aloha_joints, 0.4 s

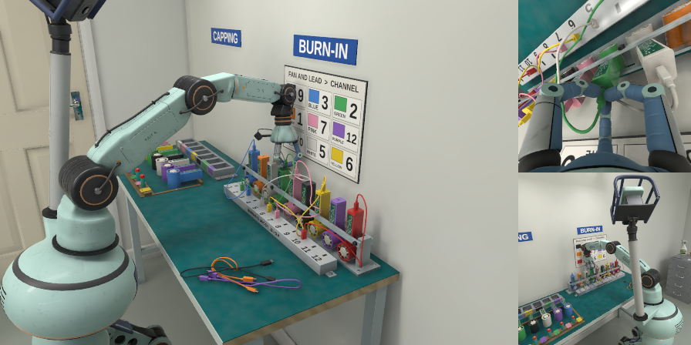R joints -11 45 49 -12 81 -17, 612 72 166, -5 -18 -98, 86 49 -13, 7, tips 0 -14 132, 7 4 128, -10 7 132. Torso joints 208. Base. Camera -135 -1077 683, 45 81 -37, 87 -49 -1
[-0.186, 0.780, 0.853, -0.204, 1.420, -0.303, 0.05, 0.000, -0.014, 0.132, 0.007, 0.004, 0.128, -0.010, 0.007, 0.132, 0.208, 0.000, 0.000, 0.000]

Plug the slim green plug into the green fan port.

[-0.189, 0.786, 0.856, -0.205, 1.413, -0.300, 0.17, 0.000, -0.019, 0.133, 0.018, 0.010, 0.134, -0.017, 0.009, 0.133, 0.208, 0.000, 0.000, 0.000]
